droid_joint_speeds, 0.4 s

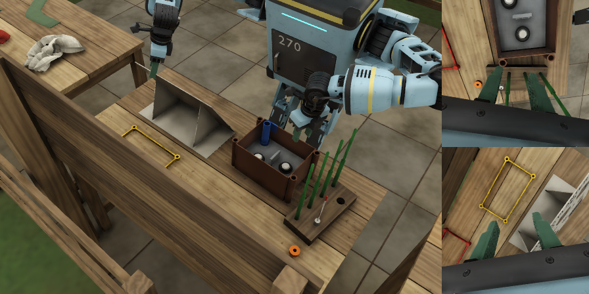R joints 124 56 -105 105 -96 91 -87, 495 -350 394, 21 -23 -95, -71 -70 1, 53. L joints 127 47 -116 124 103 -71 -40, 368 186 321, -4 -9 -100, -93 36 0, 39. Torso joints 495. Base. Camera 1146 498 1195, -50 -42 -76, -64 77 0

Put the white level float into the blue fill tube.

[0.00, 0.00, 0.00, 0.00, 0.00, 0.00, 0.00, 0.52, 0.18, 0.35, 0.09, -0.38, 0.20, -0.46, -0.73, 0.64, 0.001, 0.000, 0.000, 0.000]
